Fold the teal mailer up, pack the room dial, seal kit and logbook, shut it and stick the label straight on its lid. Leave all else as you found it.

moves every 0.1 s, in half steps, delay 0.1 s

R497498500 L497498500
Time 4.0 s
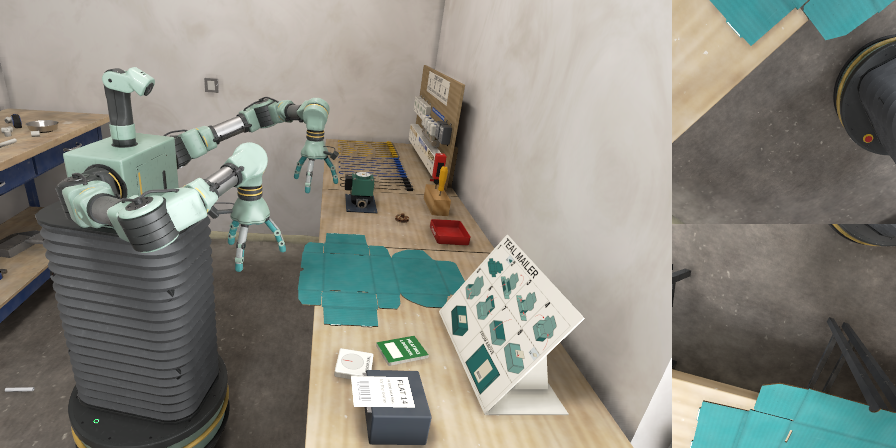C525 R455639501500600500518500598142t500418647i571541647m429541647e415596445 L489630615500600500482500402142t500582647i571459647m429459647e439583664

Rt500508503i497498502m503498502
Rt500537510i482491507m517490507
Rt500569507i462482510m536479510
Rt500592490i451476507m547472508
Rt500581476i456478503m542475503
Rt500549478
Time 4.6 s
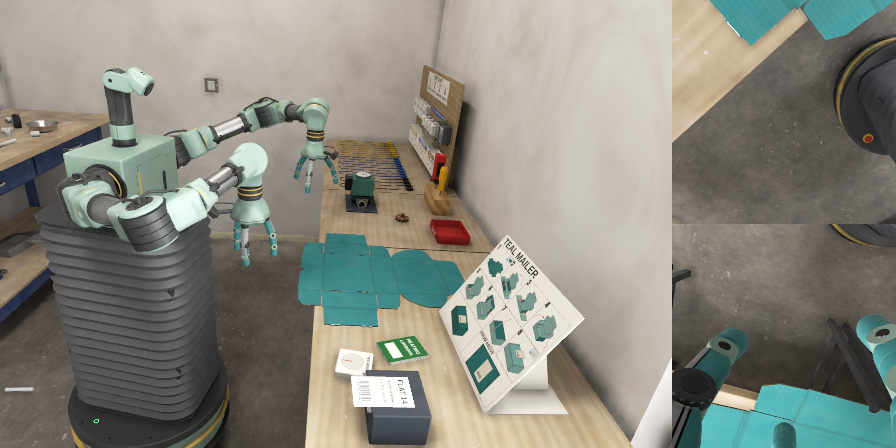C525 R455639501500600500518500598063t500481656i541527656m457525656e415596445 L489630615500600500482500402142t500582647i571459647m429459647e439583664

Rt500520487i493497500m509495499
Ri496498498m503498498
Rt500494504i492494491m508495491
Rt500481511i495494474m506497474
Rt500473513i502497458m500501458
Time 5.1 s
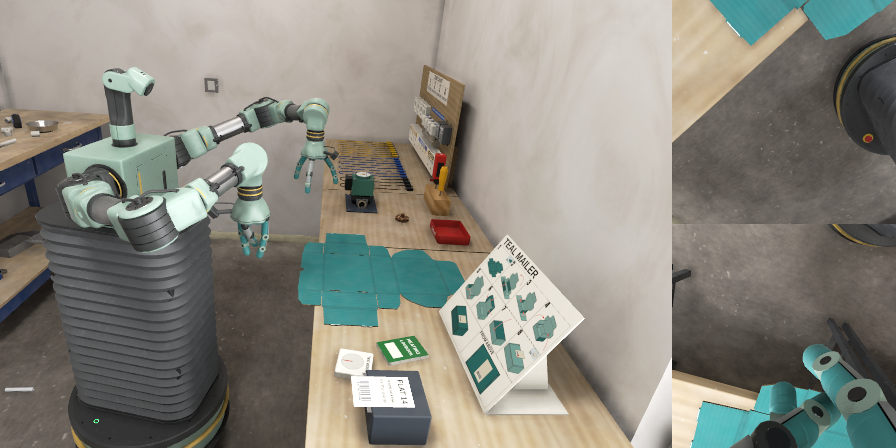C525 R455639501500600500518500598027t500529634i514512654m484508654e415596445 L489630615500600500482500402142t500582647i571459647m429459647e439583664

Rt500479509i506500464m496503464
Rt500480508i505504476m495505477
Rt500491503i503503488m498503489
Rt500496501i503502495m497502495
hold
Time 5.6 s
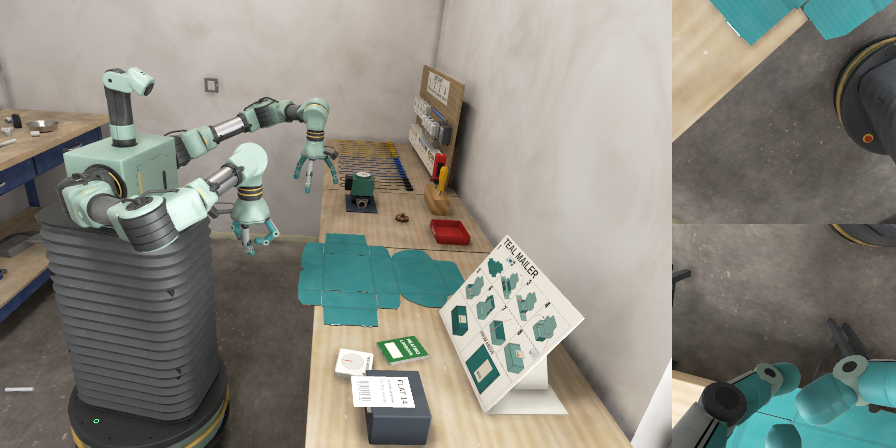C525 R455639501500600500518500598008t500502646i515509611m485508612e415596445 L489630615500600500482500402142t500582647i571459647m429459647e439583664

Lt500492503i496502502m504502502
Lt500463510i487506506m512507506
Lt500431507i466516510m532519510
Lt500407490i448526507m550530507
Lt500420477i457521504m541524505
